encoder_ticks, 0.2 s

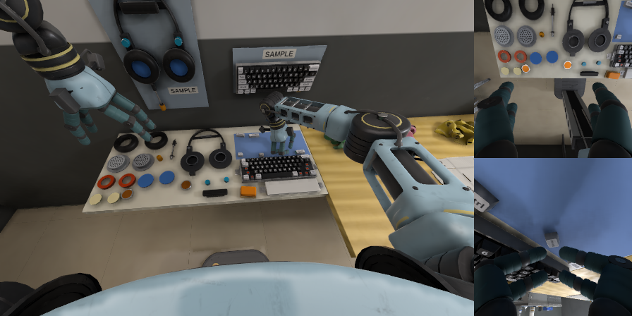R joints 80 22 -101 58 -98 100 -104, 517 -244 20, -29 -37 -88, 78 -62 0, 14, tips 19 -15 109, 19 15 109, -19 15 109, -19 -15 109. L joints 122 61 -95 114 -66 104 -35, 396 240 302, 0 0 -100, 0 -100 0, 112, tips 19 66 131, 19 -66 131, -19 -66 131, -19 66 131. Torso joints 719. Camera 126 -5 558, 57 -4 -82, -8 -100 0
2957,2301,904,2709,936,3185,862,14,19,-15,109,19,15,109,-19,15,109,-19,-15,109,3436,2748,963,3347,1292,3234,1650,112,19,66,131,19,-66,131,-19,-66,131,-19,66,131,719

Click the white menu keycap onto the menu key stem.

2947,2294,901,2696,932,3174,860,15,19,-15,109,19,16,109,-19,15,109,-19,-16,109,3436,2748,963,3347,1292,3234,1650,112,19,66,131,19,-66,131,-19,-66,131,-19,66,131,719
